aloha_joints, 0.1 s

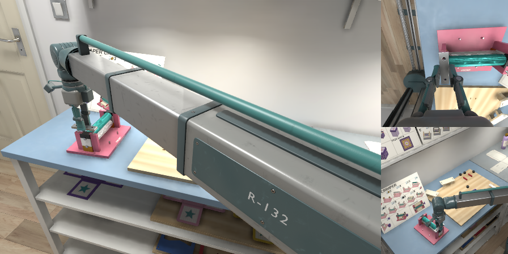R joints 33 90 193 192 0 -91 -36, 759 -457 123, -1 0 -100, 6 -100 0, 19. Torso joints 635. Base. Camera 279 109 529, 17 -84 -52, -97 -23 5
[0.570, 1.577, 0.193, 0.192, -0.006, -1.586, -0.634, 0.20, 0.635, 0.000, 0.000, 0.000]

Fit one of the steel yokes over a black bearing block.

[0.573, 1.574, 0.191, 0.191, 0.001, -1.573, -0.637, 0.00, 0.635, 0.000, 0.000, 0.000]
